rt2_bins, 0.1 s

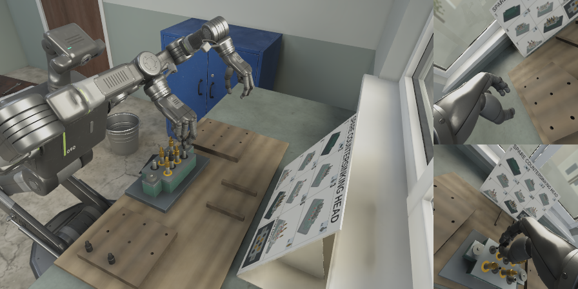R 524 40 138, 5 -4 -100, 100 -4 5, 5, tips 15 36 124, 24 54 125, 6 58 125, -10 43 56, -22 42 51. L 564 346 164, 0 0 -100, -100 4 0, 37, tips 15 -21 124, 24 -72 125, 6 -73 125, -10 -40 66, -21 -39 60. Base. Camera 875 -550 633, -31 74 -60, 91 42 5

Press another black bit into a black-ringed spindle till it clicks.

0 128 128 128 128 128 128 255 128 128 128 128 128 128 128 128 128 128 128 128 128 128 128 128 128 128 128 128 128 159 128 128 128 128 128 128 128 128 128 128 128 128 128 128 128 128 128 128
